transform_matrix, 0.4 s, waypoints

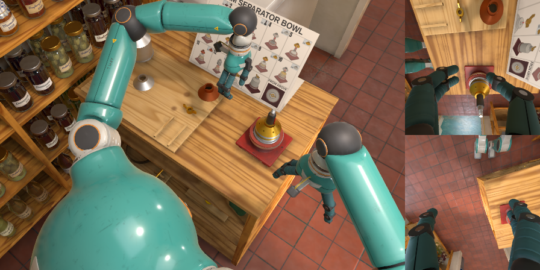R 386 -195 1075, 0 0 -100, 0 100 0, 126, tips 0 -75 146, 12 74 147, -12 74 147. L 518 174 1010, -5 -5 -100, 99 10 -5, 50, tips 0 34 145, 12 -33 147, -12 -33 147. Base. Camera 16 -271 1814, 34 40 -85, 77 -64 0
right matrix: -1.000 0.000 -0.001 0.386 0.000 1.000 0.001 -0.195 0.001 0.001 -1.000 1.075; gripper: 0.126; thumb: 0.000 -0.075 0.146; index: 0.012 0.074 0.147; middle: -0.012 0.074 0.147
left matrix: -0.104 0.993 -0.048 0.518 0.994 0.102 -0.050 0.174 -0.045 -0.053 -0.998 1.010; gripper: 0.050; thumb: 0.000 0.034 0.145; index: 0.012 -0.033 0.147; middle: -0.012 -0.033 0.147
base: 0.000 0.000 0.000

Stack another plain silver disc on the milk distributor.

right matrix: -1.000 0.000 0.000 0.386 0.000 1.000 0.001 -0.195 0.000 0.001 -1.000 1.075
left matrix: 0.146 0.989 -0.038 0.471 0.989 -0.147 -0.029 0.305 -0.034 -0.034 -0.999 0.986; middle: -0.012 -0.032 0.147
